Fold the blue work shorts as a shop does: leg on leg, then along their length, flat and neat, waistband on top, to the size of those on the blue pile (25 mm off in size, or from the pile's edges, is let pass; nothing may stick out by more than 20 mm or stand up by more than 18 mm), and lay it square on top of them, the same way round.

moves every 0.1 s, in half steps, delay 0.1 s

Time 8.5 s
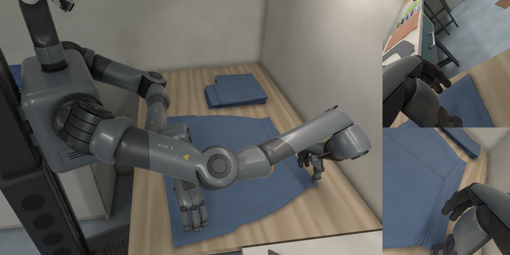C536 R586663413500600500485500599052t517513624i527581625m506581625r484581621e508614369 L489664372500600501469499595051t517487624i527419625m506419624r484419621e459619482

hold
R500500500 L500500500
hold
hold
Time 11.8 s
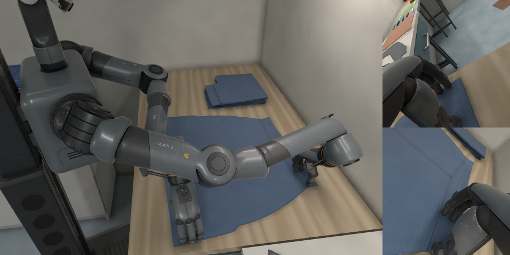C536 R584671417500600502481498598047t517514624i526578625m506578624r485578621e508616372 L486672370500600499471501596047t516486623i526423625m506423624r485422621e461613481

R500508504i500495500m500495500r500495500 L500506506t501495500i500505500m500505500r500505500
R500508504t500504500i500495500r500495500 L500506506i500505500m500505500r500505500
R500508504t500504500i500495500m500495500r500495500 L500508508t500496500i500505500m500505500r500505500
R500510506t500505500i500495500m500495500r500495500 L500508506t500496500i500505500m500505500r500505500
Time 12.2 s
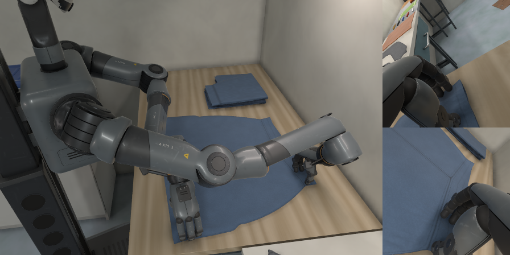C536 R584671418500600502481498598040t517517624i526573625m506573624r485572621e507617373 L485672371501600499471501596037t517482623i526428625m506428624r485429621e461613482

R500508506t500505500i500495500m500495500r500495500 L500506506t500496500i500505500m500505500r500505500
R500508504t500505500i500495500m500495500r500494500 L500508508t500496500i500505500m500505500r500505500
R500508504t500505500i499495500m500495500r500494500 L500508508t501496500i500505500m500505500r500505500
R500510504t500506500i499494500m500495500r501494500 L500506508t500496500i500505500m500505500r500505500
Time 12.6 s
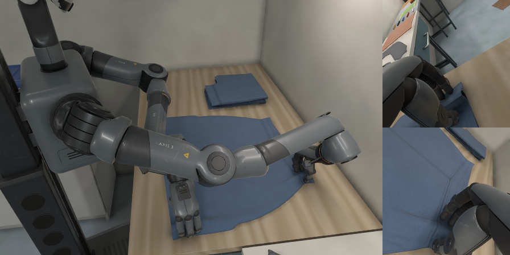C536 R584671419500600502481498598030t517521624i525568625m506567625r486565621e507617373 L485672372501600499471501596026t516477623i525435625m506434624r486435621e461613483

R500510504t500506500i499494500m500495500r501494500 L500508506t500496500i500505500m500505500r500505500
R500508504t500506500i499494500m500495500r501494500 L500508506t500496500i500505500m500505500r500506500
R500508504t499506500i499493500m500495500r501494500 L500508508t501496500i500505500m500505500r500506500
R500510504t499507500i499493500m500495500r501494500 Lt501496500i500505500m500505500r501506500
